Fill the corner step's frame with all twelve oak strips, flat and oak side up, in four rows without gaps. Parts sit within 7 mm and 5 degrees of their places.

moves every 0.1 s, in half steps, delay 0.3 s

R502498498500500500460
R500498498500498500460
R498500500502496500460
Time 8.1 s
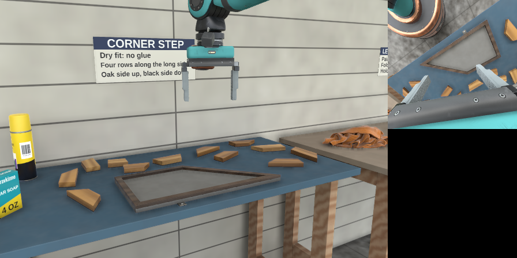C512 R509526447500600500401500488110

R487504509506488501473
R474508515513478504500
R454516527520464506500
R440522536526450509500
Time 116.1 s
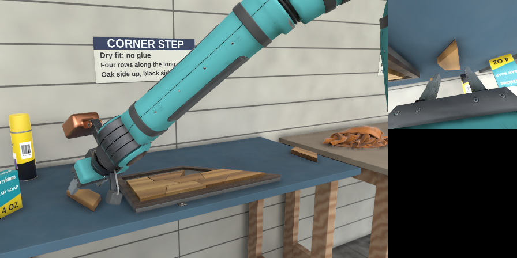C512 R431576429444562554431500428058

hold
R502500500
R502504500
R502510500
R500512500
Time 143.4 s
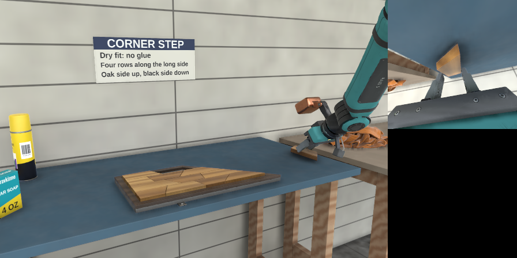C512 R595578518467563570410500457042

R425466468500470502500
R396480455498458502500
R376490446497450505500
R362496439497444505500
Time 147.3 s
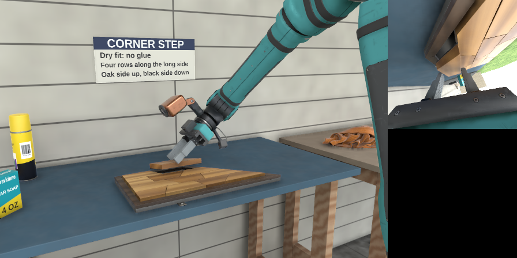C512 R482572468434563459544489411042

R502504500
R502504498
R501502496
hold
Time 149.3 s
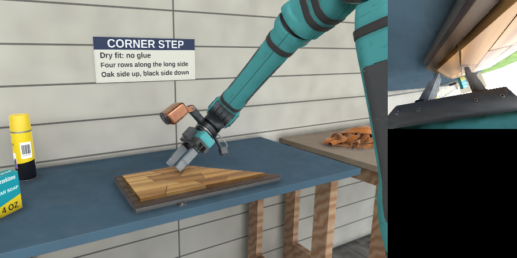C512 R483577467434563459545490411058

R506498491
R506496491
R505496493
hold
R502494498
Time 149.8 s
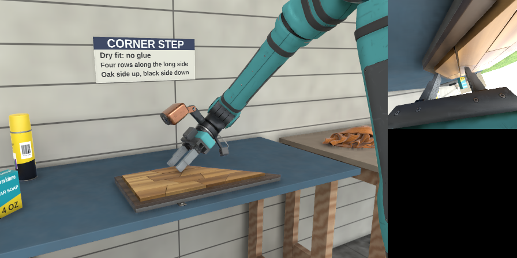C512 R483577466434563459545490411058

R502488498
R502474500
R502460500
R509448502502500502500
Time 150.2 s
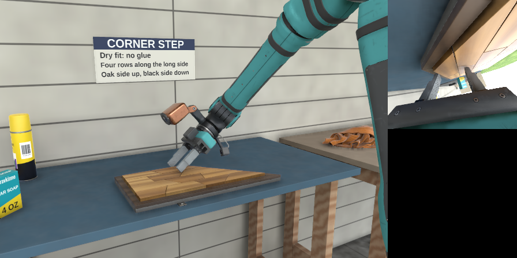C512 R483577465434563460544490411058

R517438505
R529430511505500503500
R536426516507500503500
R542426518507500503500
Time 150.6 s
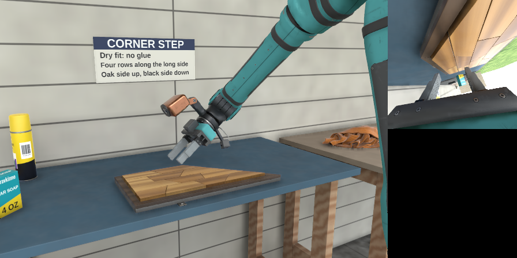C512 R484571466434563460545490411058

R544426518507500503500
R545432520507500505500
R542440516507500505500
R536452516507500503500
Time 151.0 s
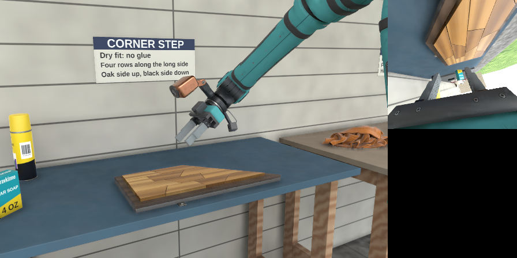C512 R490558468432563462545494411058

R527464511
R518476507
hold
hold
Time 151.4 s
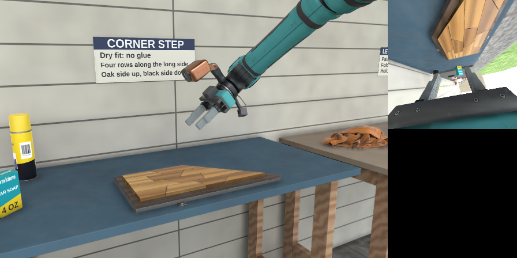C512 R498546472431563465545499411058

hold
hold
hold
hold
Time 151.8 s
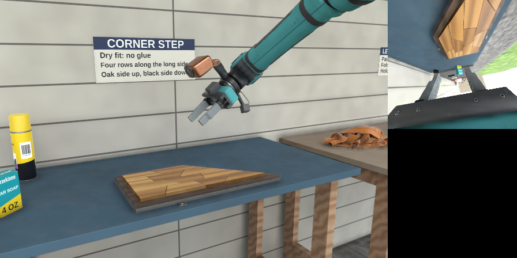C512 R499544473431563465545499411058

hold
hold
hold
hold
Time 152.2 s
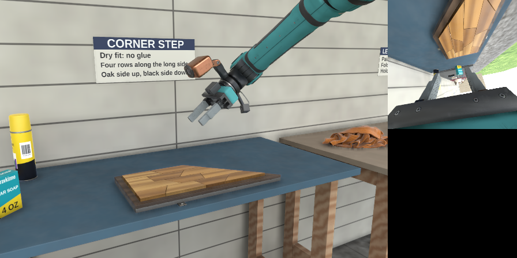C512 R499545473431563465545499411058

hold
hold
hold
hold
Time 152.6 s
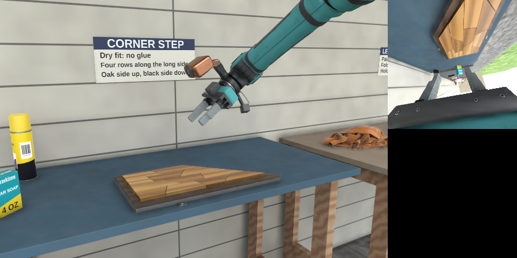C512 R499545473431563465545499411058

done
